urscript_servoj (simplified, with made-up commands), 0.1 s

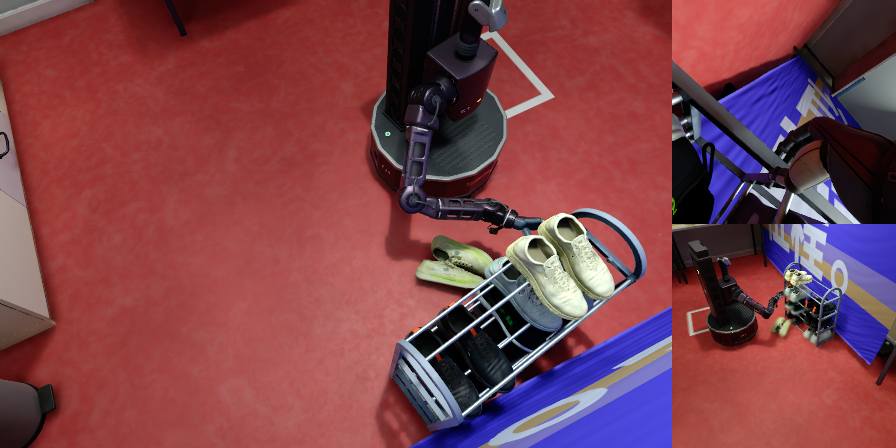R joints 42 44 -69 101 -52 -31 17, 606 -113 327, 97 -24 4, 24 97 0, 10, tips 14 27 105, 20 49 105, 4 50 104, -10 50 102, -23 47 92. Torso joints 50. Base. Camera 727 -904 1743, -38 20 -90, 60 80 -7
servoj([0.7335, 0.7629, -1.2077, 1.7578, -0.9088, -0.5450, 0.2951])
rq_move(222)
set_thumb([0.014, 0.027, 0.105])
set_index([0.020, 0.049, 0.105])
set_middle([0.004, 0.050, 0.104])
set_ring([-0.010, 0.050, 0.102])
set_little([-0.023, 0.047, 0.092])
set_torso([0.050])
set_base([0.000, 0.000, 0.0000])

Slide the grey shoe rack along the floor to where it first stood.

servoj([0.7556, 0.7088, -1.2175, 1.7141, -0.8820, -0.5611, 0.2636])
rq_move(255)
set_thumb([0.018, 0.064, 0.084])
set_index([0.016, 0.031, 0.096])
set_middle([0.004, 0.042, 0.101])
set_ring([-0.010, 0.047, 0.101])
set_base([0.000, 0.000, 0.0001])
